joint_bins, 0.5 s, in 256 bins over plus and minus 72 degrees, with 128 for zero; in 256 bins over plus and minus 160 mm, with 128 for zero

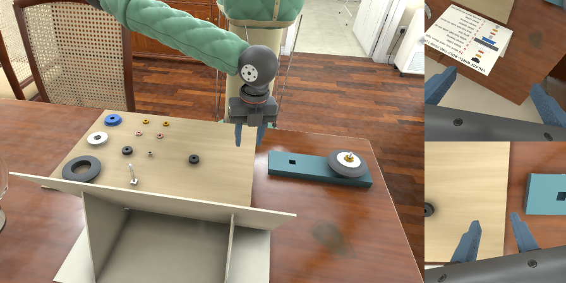R joints 83 30 -96 92 -98 80 -126, 827 -65 99, 1 0 -100, -14 99 0, 44. L joints 93 31 -69 83 88 -86 53, 934 76 512, 30 -33 -90, 5 94 -33, 110. Torso joints 682. Camera 1414 -125 578, -77 -5 -64, -7 100 1

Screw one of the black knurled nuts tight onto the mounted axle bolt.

125 144 126 131 127 123 105 102 128 128 128 128 128 128 128 255 128
